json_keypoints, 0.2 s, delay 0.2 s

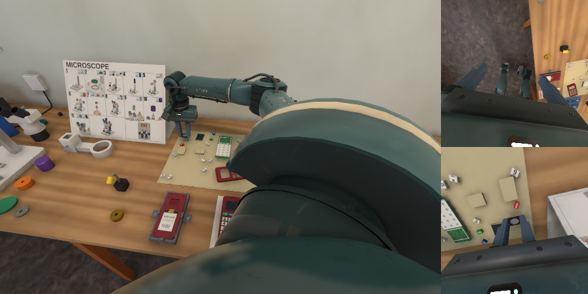R 506 -469 827, 0 0 -100, 90 43 0, 23. L 471 96 1120, 0 0 -100, 0 -100 0, 110. Base. Head -57 43. Camera 75 -69 1286, 40 -61 -68, -84 -55 0
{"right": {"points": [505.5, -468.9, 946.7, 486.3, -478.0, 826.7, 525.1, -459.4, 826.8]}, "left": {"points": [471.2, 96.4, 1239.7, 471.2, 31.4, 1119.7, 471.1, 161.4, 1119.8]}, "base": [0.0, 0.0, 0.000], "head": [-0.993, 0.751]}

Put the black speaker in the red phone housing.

{"right": {"points": [451.9, -390.8, 956.8, 435.2, -398.4, 836.8, 468.6, -382.3, 836.8]}, "left": {"points": [471.0, 96.3, 1239.8, 471.1, 31.3, 1119.8, 471.0, 161.3, 1119.8]}, "base": [-0.1, 0.2, 0.000], "head": [-0.992, 0.750]}
